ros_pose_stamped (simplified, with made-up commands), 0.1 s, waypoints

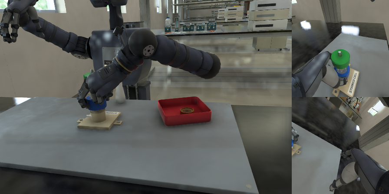R 518 -71 261, 0 0 -100, 100 0 0, 96, tips 15 -12 123, 21 106 124, 4 106 125, -13 107 122, -28 104 102. L 561 206 77, -30 -41 -86, -82 57 1, 49, tips 15 -16 124, 24 -80 125, 6 -79 125, -10 -43 56, -22 -42 51. Camera 1058 588 301, -86 -38 -35, -39 92 -6
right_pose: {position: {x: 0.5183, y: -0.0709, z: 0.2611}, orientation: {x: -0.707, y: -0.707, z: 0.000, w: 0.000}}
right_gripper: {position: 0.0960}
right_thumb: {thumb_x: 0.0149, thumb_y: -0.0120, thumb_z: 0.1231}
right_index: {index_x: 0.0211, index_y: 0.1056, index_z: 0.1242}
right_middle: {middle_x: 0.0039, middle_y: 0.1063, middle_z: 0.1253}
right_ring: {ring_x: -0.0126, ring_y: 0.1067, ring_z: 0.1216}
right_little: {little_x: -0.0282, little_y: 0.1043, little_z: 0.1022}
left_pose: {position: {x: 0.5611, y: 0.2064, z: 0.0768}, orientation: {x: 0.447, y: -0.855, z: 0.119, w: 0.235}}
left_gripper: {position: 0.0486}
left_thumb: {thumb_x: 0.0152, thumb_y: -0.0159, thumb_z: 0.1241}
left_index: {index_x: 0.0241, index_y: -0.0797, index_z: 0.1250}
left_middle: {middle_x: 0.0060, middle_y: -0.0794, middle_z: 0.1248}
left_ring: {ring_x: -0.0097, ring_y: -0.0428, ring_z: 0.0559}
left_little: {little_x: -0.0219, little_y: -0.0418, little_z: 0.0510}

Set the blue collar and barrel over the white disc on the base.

right_pose: {position: {x: 0.5180, y: -0.0713, z: 0.2611}, orientation: {x: -0.707, y: -0.707, z: 0.000, w: 0.001}}
left_pose: {position: {x: 0.5603, y: 0.2050, z: 0.0758}, orientation: {x: 0.310, y: -0.913, z: 0.081, w: 0.251}}
left_gripper: {position: 0.0333}
left_thumb: {thumb_x: 0.0168, thumb_y: -0.0387, thumb_z: 0.1193}
left_index: {index_x: 0.0229, index_y: -0.0678, index_z: 0.1235}
left_middle: {middle_x: 0.0059, middle_y: -0.0677, middle_z: 0.1223}
left_ring: {ring_x: -0.0102, ring_y: -0.0424, ring_z: 0.0561}
left_little: {little_x: -0.0213, little_y: -0.0410, little_z: 0.0516}
